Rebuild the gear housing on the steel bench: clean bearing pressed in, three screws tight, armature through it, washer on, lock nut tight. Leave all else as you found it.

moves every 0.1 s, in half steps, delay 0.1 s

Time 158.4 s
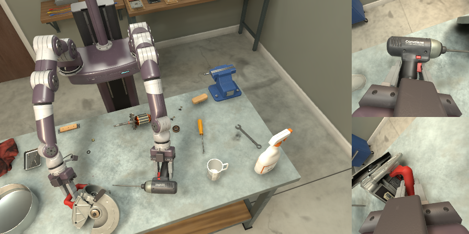C552 R378763356527581448407535506022e359675443 L477756373500581441403514519051e463666463

L512544492501502506500
L504542499
L500536500
L500528502
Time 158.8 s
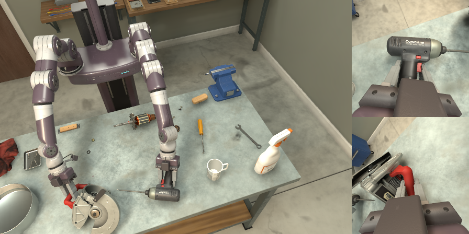C552 R378763356527581448407535506022e359675443 L480768371496583444403509521051e466682462

L500516502
L499510504498500502500
hold
hold
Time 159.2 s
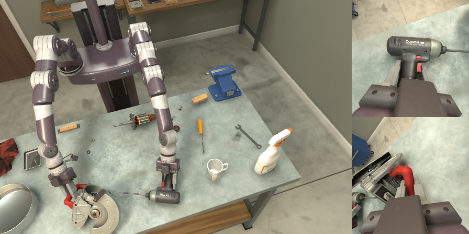C552 R378763356527581448406535506022e359675443 L480773370496582443403509520051e466689461

hold
hold
hold
hold
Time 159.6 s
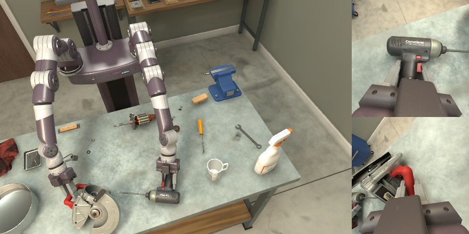C552 R378763356527581448406535506022e360675443 L480773370496582443403509520051e466689462

hold
L501496504
L501500504
L501502506
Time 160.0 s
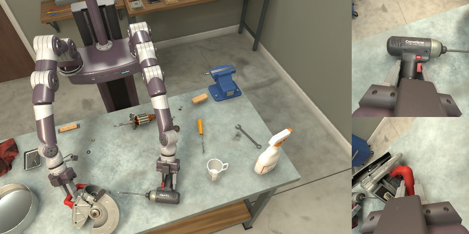C552 R378763356527581447406535506022e360675443 L480773370495582443403509521051e466689462

R501496504500500500500 L501492508
L499488508
hold
hold
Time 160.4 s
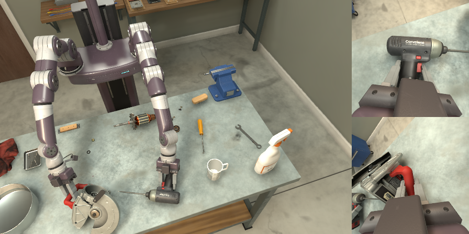C552 R378763356527581448407535507022e359675443 L480773371496582443403509521051e466689461

R501496504
hold
L502490502498500502500
L502492502
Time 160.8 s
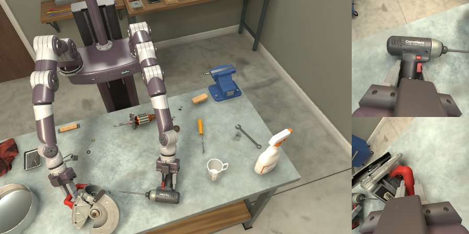C552 R378763356527581448407535507022e359675443 L479773371496582443403509521051e466689461

L499498504500500500529
hold
hold
L501502508500500502500
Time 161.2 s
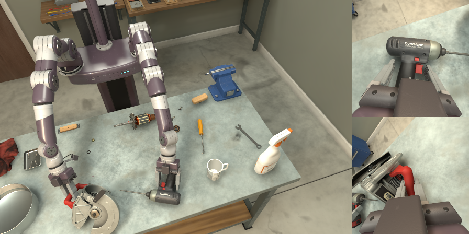C552 R378763356527581448407535507022e360675443 L480773370496582443403509521080e466690461

L501502506
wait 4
L499498506
hold
L499498506
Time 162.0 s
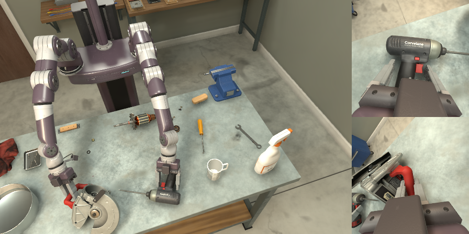C552 R378763356527581448407535507022e360675443 L479773370495582443403508521080e466690462

hold
hold
R498496510 L500488510
R497496518498500502500 L501478518
R492496531500504502500 L501464531500498502500
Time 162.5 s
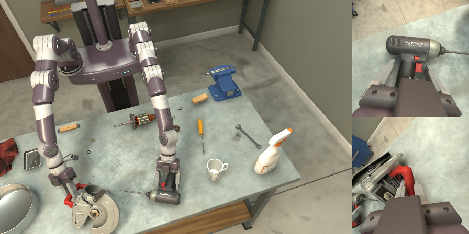C552 R378763356527581447407536507022e360675443 L479772371495582443402508521080e466689462

R488496545500504502500 L498450542501494506500
R488496553500506502500 L492436557503486515500
R492496557500510502500 L485426571506476525500
R500498557500512502500 L482422580510468534500
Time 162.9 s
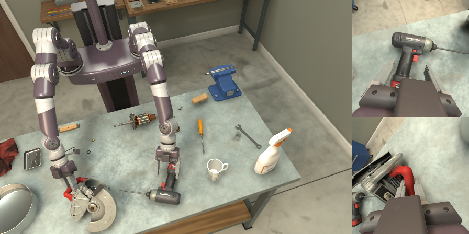C552 R376763365523581445408536514022e359672449 L479761380493582444401500512080e467671464

R510500555500512502500 L476422587513460543500
R523500551500512502500 L474428589516454548500
R531500552502512500500 L472434590518454548500
R537500551502512500500 L472444590520454548500
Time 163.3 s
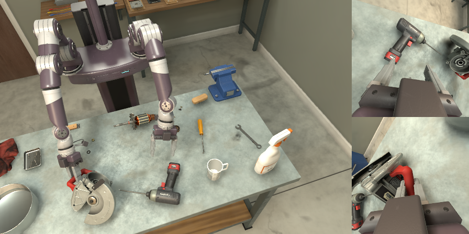C552 R378763376515580442411536527022e363668459 L474744398484584448407470480080e467648473

R540502550502514500500 L472452590522452549500
R540502548502514500500 L472464590524452545500
R540502548502514502500 L472474588524452545500
R540502550502514502500 L470488590526452545500
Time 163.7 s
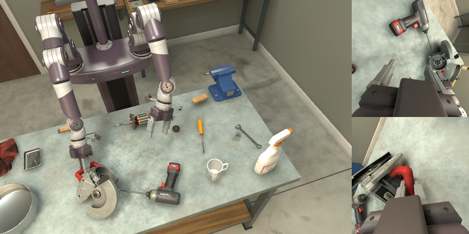C552 R386763385505580440416536541022e369665464 L468735418474584453436449443080e467633484

R540502550502512500500 L472500590529454544500
R540500550502512500500 L472512588531454542500
R538500549502514500500 L472524588531454540500
R538502548502514500500 L472538588533452541500
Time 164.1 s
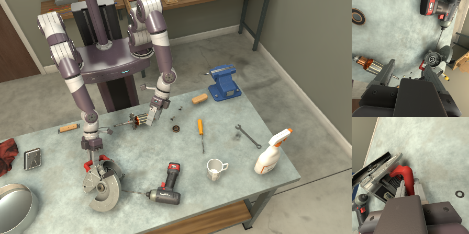C552 R394763396496580440424536554022e377662468 L461736437463584460478450416080e468627491

R538502548502514500500 L474546589536454539500
R540502550502514500500e534496516 L474554589536454537500
R540502550502514500500e533500520 L473558584537456533500e538540480
R540500550502514498500 L476556577533462530500e541546477
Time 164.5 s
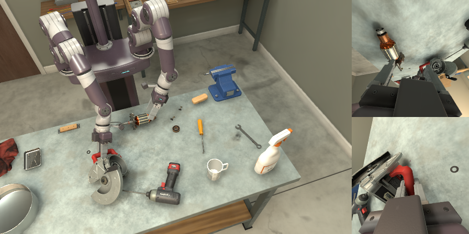C552 R401764405486580441433536565022e385660471 L456747456453581466522474406080e473631491

R540500550502512498500 L480548566528468525500e538546480
R535500543502512498500 L485536548521478516500e527536487
R528500536502510498500 L491522529513486508500e516524491
R522500526502506498500 L493510515506492503500e509512496
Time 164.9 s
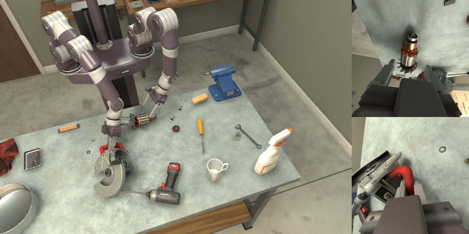C552 R409764415478580444443536574022e392661475 L452756468446579471545498411080e481641487

R515500519500502500500
R506500509500500500500
L500498500500502500500
R502500502
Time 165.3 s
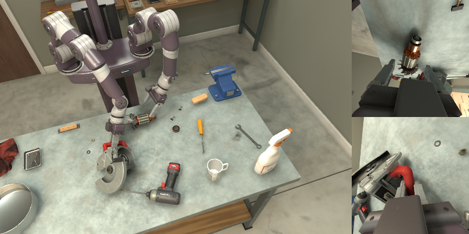C552 R411764417476580445446536576022e395661477 L452757469446579471547499412080e483642487

hold
L498498502500500500500
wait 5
L498500500
hold
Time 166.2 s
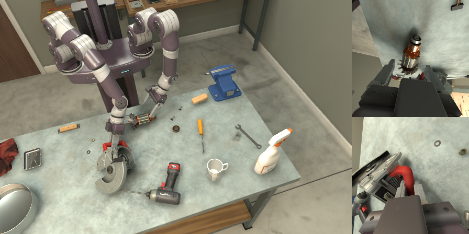C552 R411764417476580445446536576022e395661477 L452757469446579471547500412080e482642487

hold
hold
L494504497
L489512494500502502500
L481520493500504502500
